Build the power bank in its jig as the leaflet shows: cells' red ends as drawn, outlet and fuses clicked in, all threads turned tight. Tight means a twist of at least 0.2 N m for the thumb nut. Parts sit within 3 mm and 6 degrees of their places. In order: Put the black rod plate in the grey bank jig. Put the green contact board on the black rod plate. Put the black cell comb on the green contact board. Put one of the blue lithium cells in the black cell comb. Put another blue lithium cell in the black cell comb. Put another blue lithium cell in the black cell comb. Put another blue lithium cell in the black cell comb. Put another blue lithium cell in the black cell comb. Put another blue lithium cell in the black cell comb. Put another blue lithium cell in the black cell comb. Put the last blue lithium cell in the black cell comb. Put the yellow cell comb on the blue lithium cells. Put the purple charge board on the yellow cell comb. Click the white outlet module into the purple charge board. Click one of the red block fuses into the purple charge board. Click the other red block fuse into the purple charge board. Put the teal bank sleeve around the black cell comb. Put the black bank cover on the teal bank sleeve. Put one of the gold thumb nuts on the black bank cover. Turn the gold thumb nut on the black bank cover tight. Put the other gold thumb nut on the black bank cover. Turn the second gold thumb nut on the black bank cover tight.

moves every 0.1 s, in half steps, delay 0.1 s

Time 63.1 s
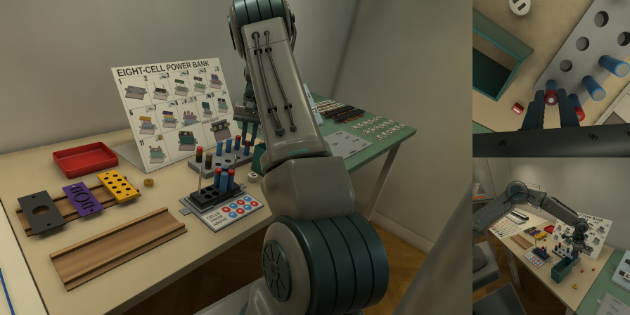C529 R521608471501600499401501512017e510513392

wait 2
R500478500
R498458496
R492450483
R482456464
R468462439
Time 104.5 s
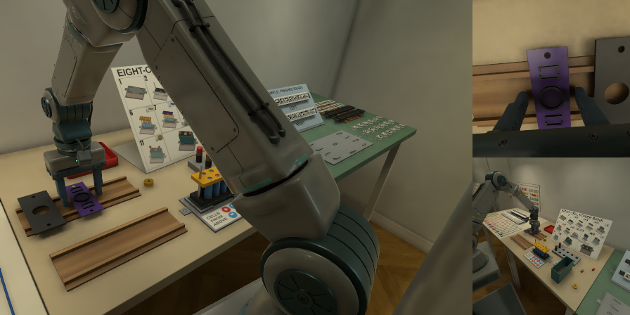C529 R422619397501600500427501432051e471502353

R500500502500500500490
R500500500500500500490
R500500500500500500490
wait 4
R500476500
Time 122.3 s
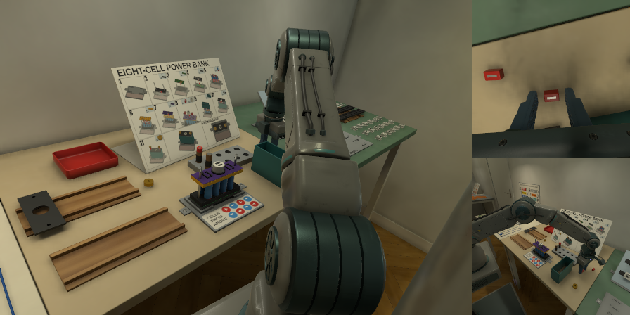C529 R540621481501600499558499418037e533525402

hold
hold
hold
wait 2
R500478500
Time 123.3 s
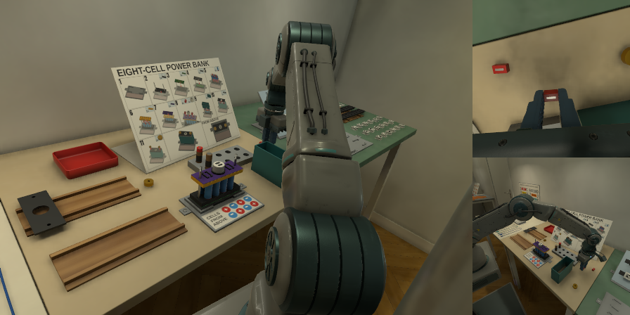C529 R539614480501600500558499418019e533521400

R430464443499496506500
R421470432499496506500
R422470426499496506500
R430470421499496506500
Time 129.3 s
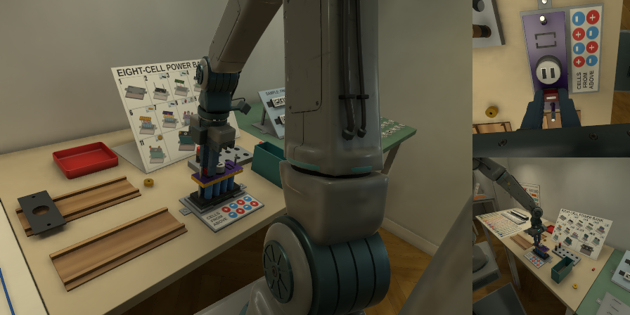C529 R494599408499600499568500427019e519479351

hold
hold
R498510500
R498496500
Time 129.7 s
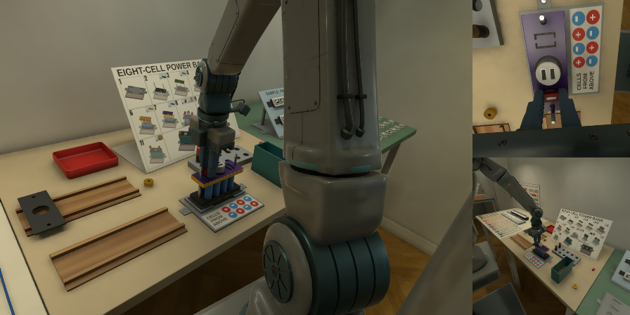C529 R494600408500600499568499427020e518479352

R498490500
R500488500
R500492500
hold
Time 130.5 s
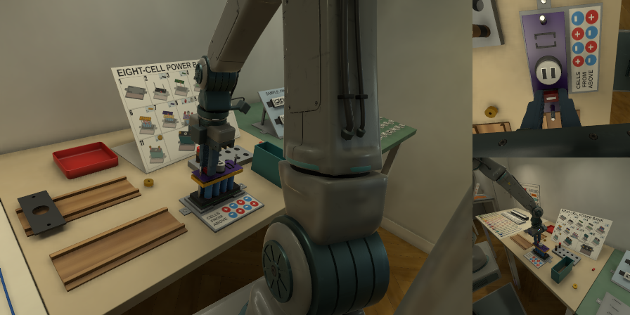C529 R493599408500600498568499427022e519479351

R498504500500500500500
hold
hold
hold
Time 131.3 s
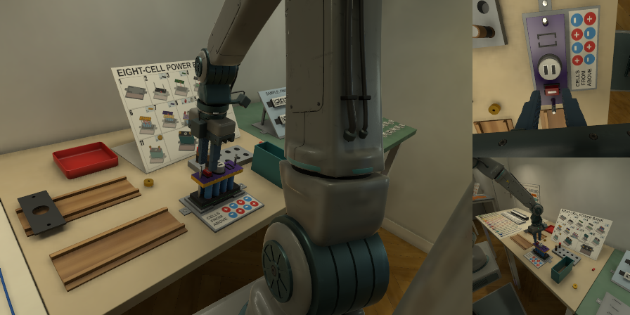C529 R494593409500600499568499427028e519478349

R534460575506504495500
R544490596507504493500
R551512607507506491500
R551516607507506491500
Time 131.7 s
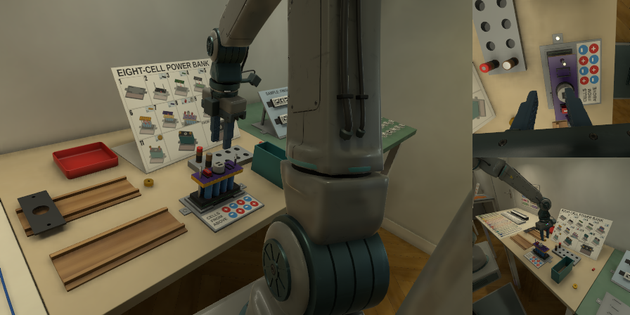C529 R501587425505600503566499425036e520479351

R551514605507504491500
R551514605509504491500
R549514608509506491500
R549516606509506491500
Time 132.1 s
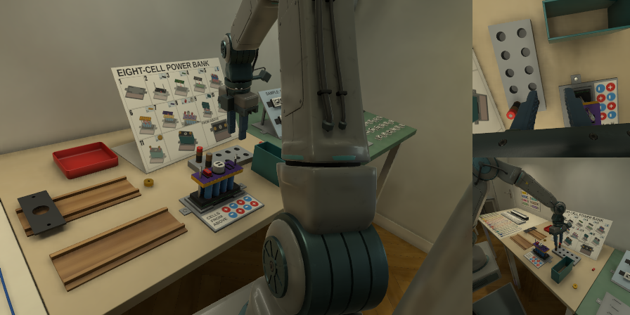C529 R512590447511599507563499422036e519486366

R549520606509504491500
R549526604509504491500e493560569
R549532602509506491500
R546540600507506491500
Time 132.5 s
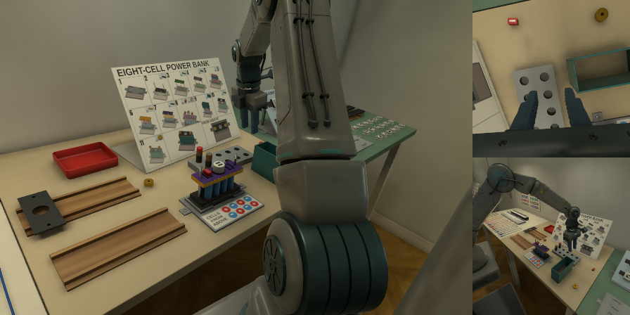C529 R522594468518598512560499420036e519497380

R546546598507506491500
R544550596509504491500
R542552592509504491500
R541550586507504491500
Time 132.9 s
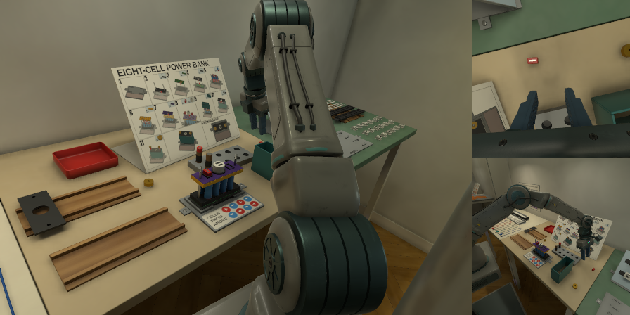C529 R531603488524596516557499418036e520514395

R533542569505504493500
R521532548506502495500
R511516525
hold
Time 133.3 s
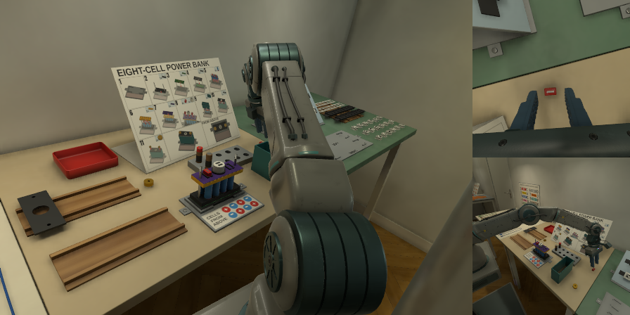C529 R538611501529594518555499416036e522532404

hold
hold
hold
R500518500
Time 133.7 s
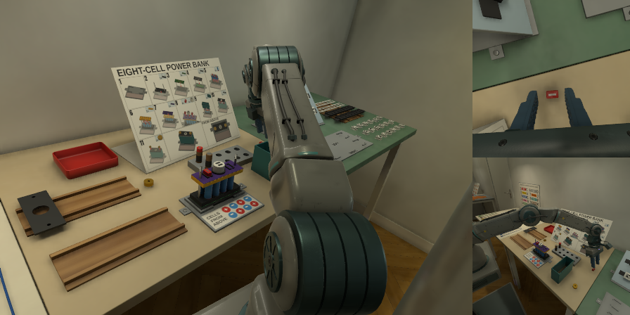C529 R538611501529594519555500416036e522534405

R500536500
R500546500500500498500
R500538500
R500522500
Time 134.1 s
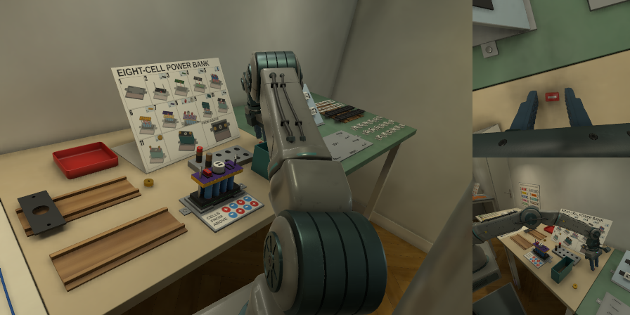C529 R538618501530594519555499416036e522537406

hold
R502500500
R500500500500500500464
R500500500
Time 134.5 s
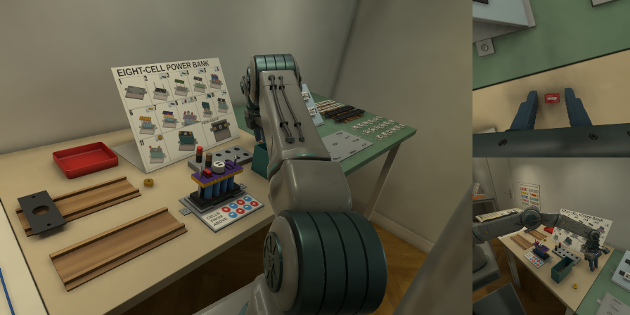C529 R538620501530594519555499416036e522538406

hold
hold
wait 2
R500476500
R500450498
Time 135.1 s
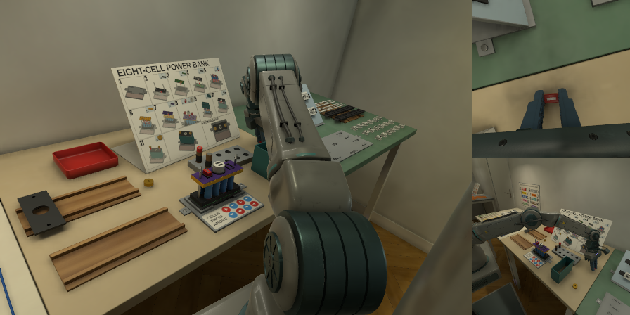C529 R538620501530594519555499416019e522538406

R495420488
R489412473500498502500
R478422444500496504500
R469444417498496504500
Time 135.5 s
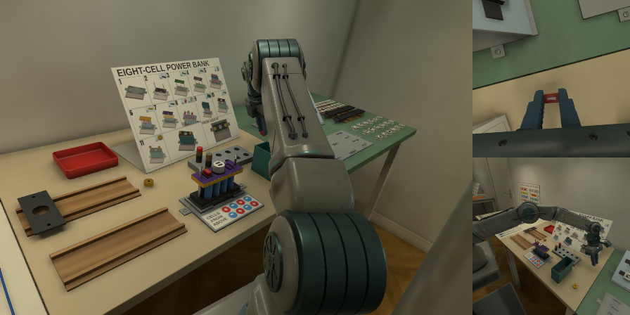C529 R537606499529594519555500417019e521528403

R462460401499494506500
R459468398499494506500
R461472395497494506500
R461472395497494506500e488424421
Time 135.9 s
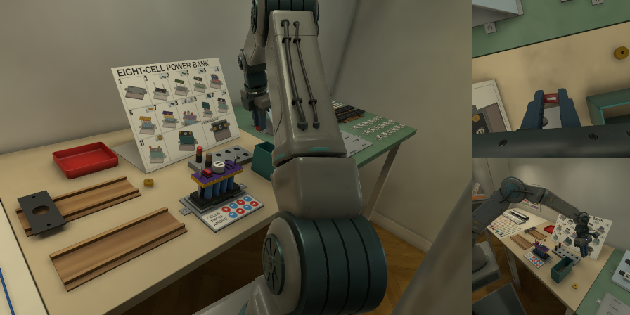C529 R530597481525595521559502419019e519505388

R461472397497494506500
R461472395499494506500
R461472397499494506500
R459472396499494506500
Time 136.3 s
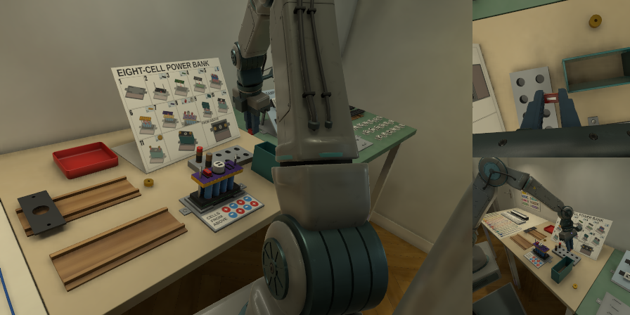C529 R522591459520596521562504422019e517490371

R459472396497494506500
R459472398497494506500
R461474397497494506500
R464484401497494506500
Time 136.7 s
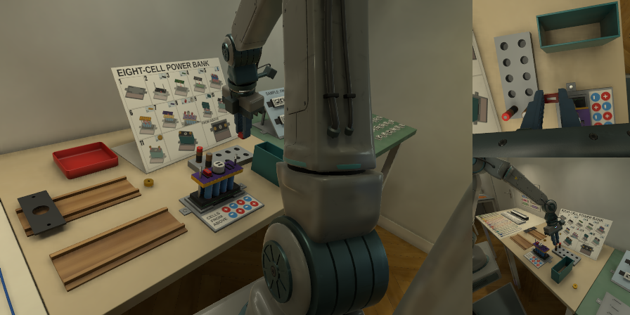C529 R513585438514597521565507425019e519480353

R472520426
R484554457498498502500
R492568483
R497554494
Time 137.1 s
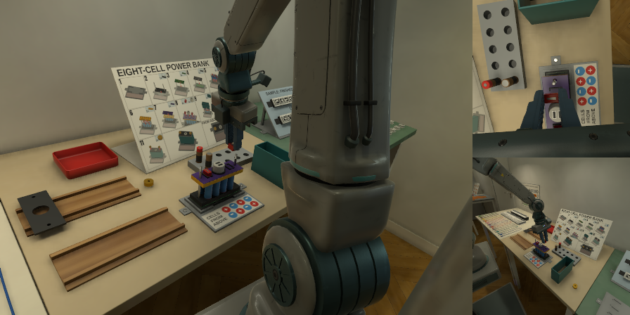C529 R507588422511597520567508427019e521476344

R500530498
hold
hold
hold
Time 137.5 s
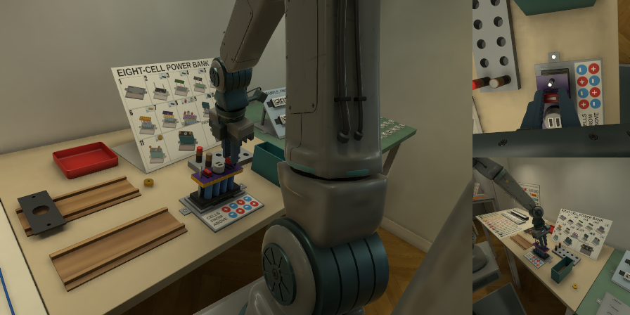C529 R507596421511597520568508427019e519478348

R500506502
R500512502
R500512500
R502508500
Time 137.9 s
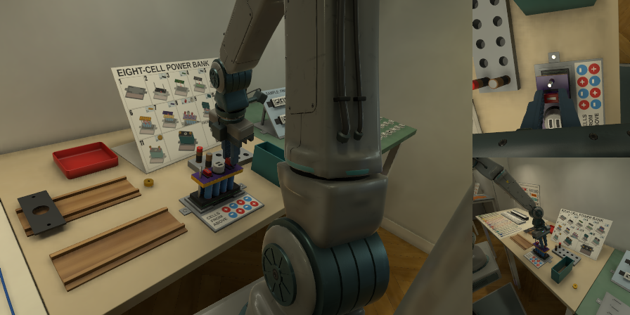C529 R507597421511597520568508427019e518478349

R506504499
R508502499
R504502500501500492500
R500504500504500481500
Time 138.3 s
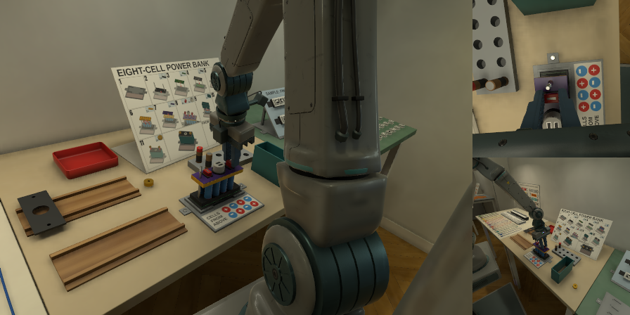C529 R508598421510597520568508427019e518478349

R496506500506500477500
R496506500506500479500
R496504500503500486500
hold
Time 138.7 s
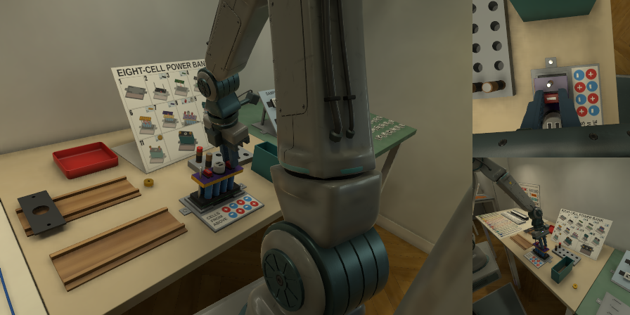C529 R508598421523594523568501427019e513479349

R498504500500500500500
R500504500
hold
hold
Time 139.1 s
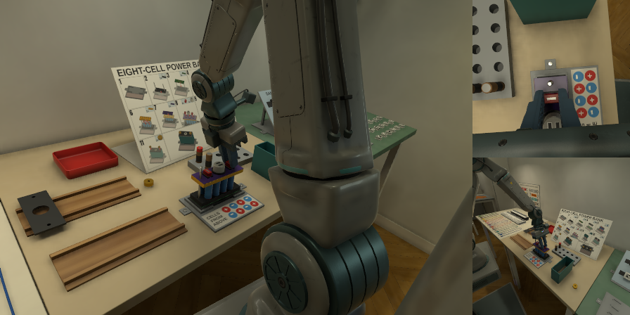C529 R507598421526594524568500427019e511480349

R500508500
R500514500
R500516500
R500518500
hold
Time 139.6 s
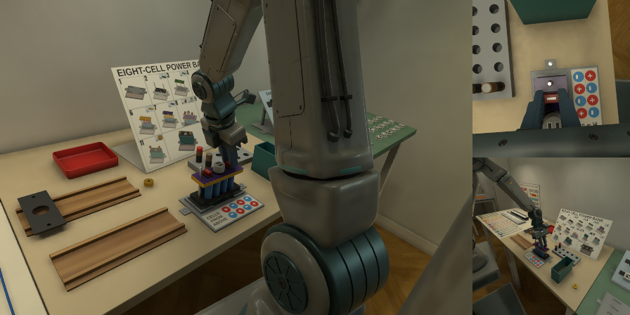C529 R507599421526594524568500427019e511480350

hold
R498510500
R498502500
R500496500
R500494500
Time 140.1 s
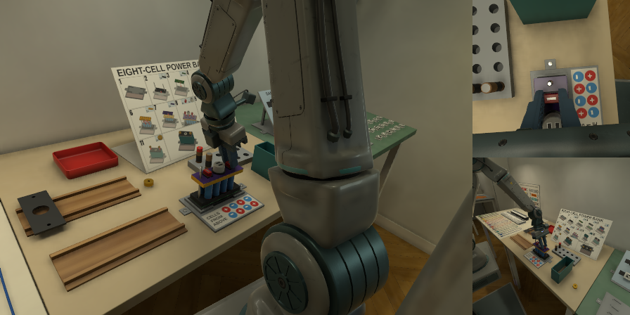C529 R507599421526594524568500427019e511480349

R500494500
hold
hold
hold
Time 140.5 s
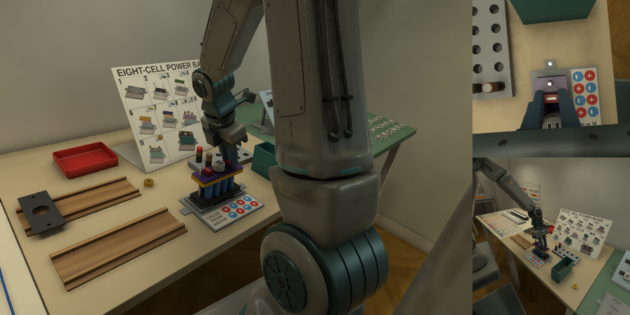C529 R507598421526594524568500427019e512480349

R498504500498500502500
R498508500498498502510
R500506502498498502509
hold
hold
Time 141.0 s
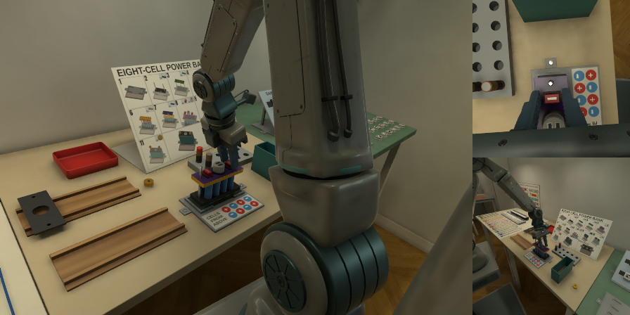C529 R507599421524594523569500428028e512480350

hold
hold
R500480500
R502462502500504500500
R513464509498514502500
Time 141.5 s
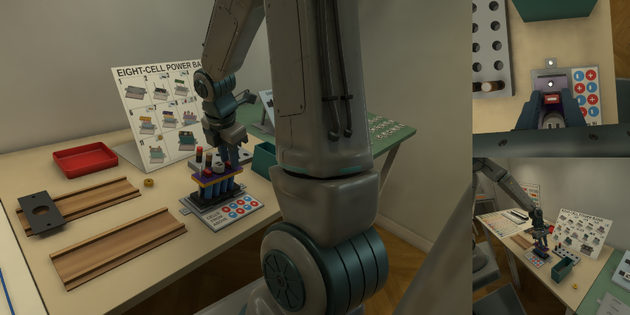C529 R507598421524594523569500428028e513479349

R524482516496526504540
R528496521495534507540
R530500519495538507534
R530500519497538506500
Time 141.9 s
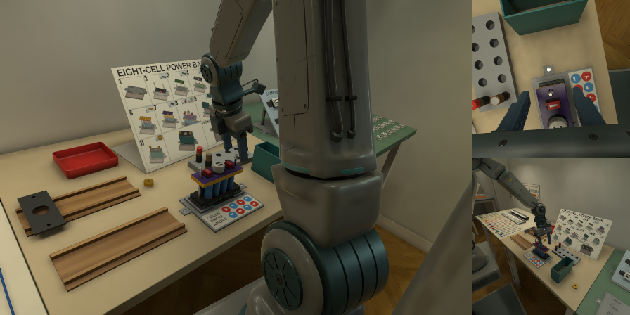C529 R511593424525595517557500418069e515479350

R530502521497536506500
R530502521497536508500
R530502521497536508500
R530500519499538506500
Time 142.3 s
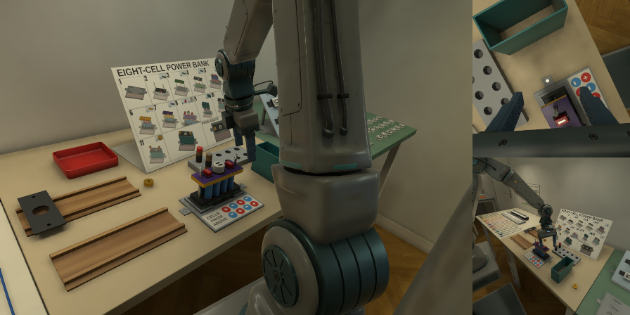C529 R517593428523597508533500405076e515481355

R528500521499538506500
R528500521499536508500
R528502521501536508500
R528500521501536508500
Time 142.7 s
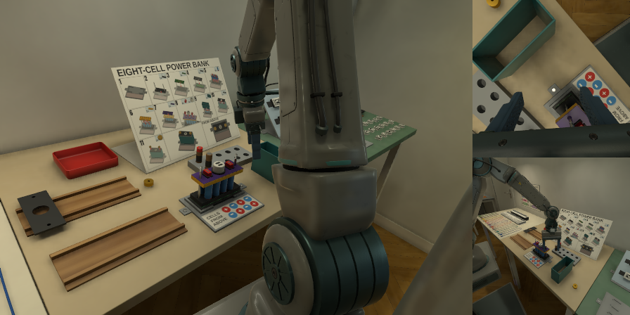C529 R523593432519598501506500400076e517484360

R528502521501536508500
R530500523501536508500e504512522
R529500523503536508500
R526500521503538508500
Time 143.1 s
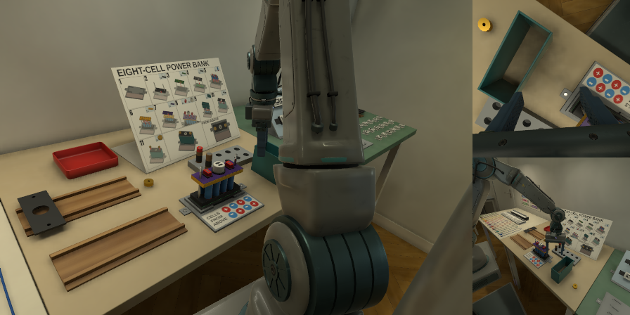C529 R529593437514599497480500402076e518486365

R528502521503538508500
R529502523503536508500
R529500525503536506500
R529500523505536506500
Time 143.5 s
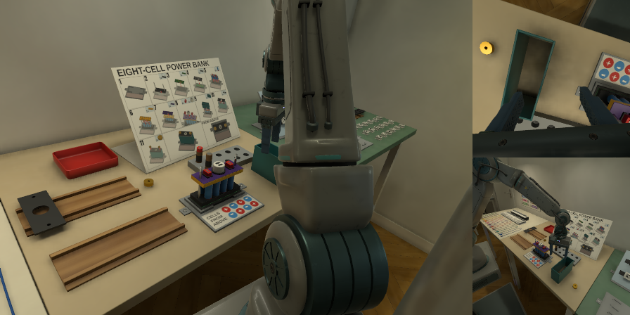C529 R535594441507600496455500411076e520488369

R529500523505536508500
R529500523505536508500
R526500521505532506500
R515500513502520502500
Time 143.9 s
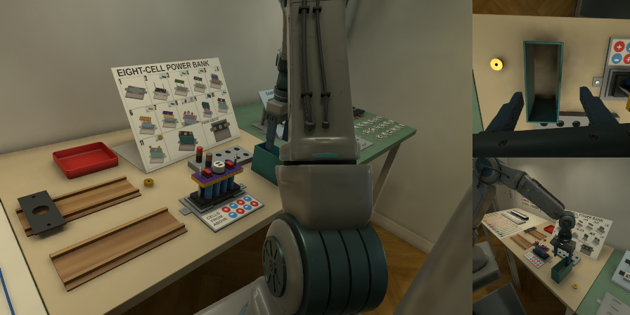C529 R541593446502600498433500426076e523491373

R504500504
R500500500
hold
R500502500
R500516500
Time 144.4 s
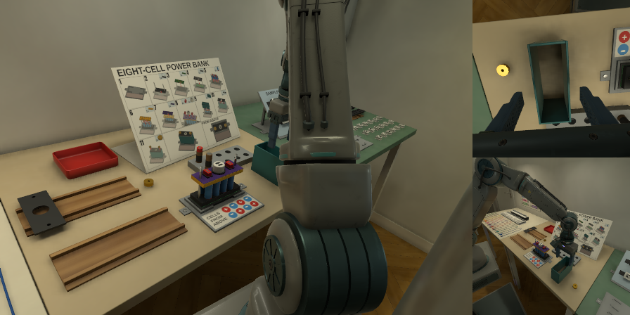C529 R543594448501600499427500432076e524491374

R500534500
R500544500
R500544498
R500538500
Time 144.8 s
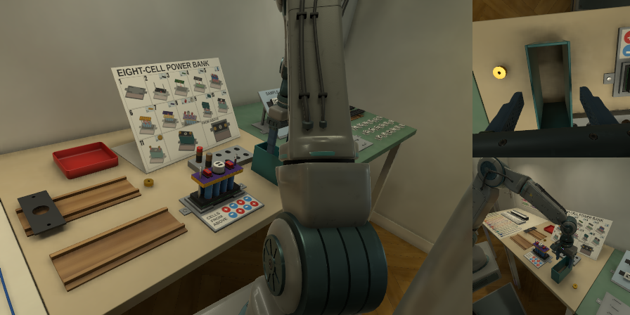C529 R543599448501600499427500432076e523493376

R500534500
R500520500
hold
hold
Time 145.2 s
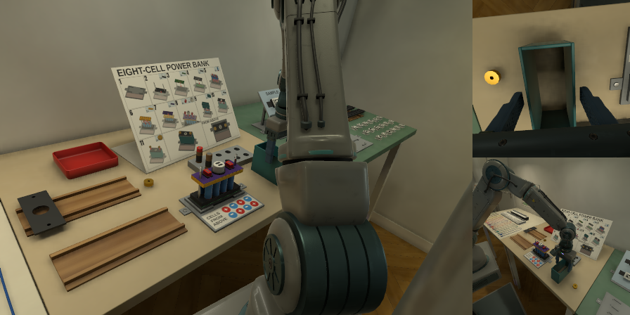C529 R543606448501600499427500432076e524496379

R500500500502500500460
R500500500502500500460
R500500500500500500460
R500500500500500500490
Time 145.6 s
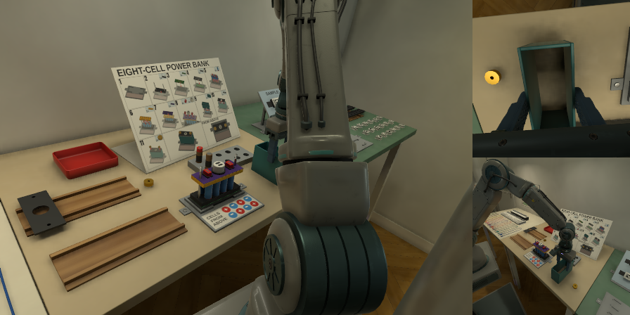C529 R543606448501600500427501432058e524496379

R500500500500500500490
R500500498500500500490
R500500500
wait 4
R500476500
R500448500
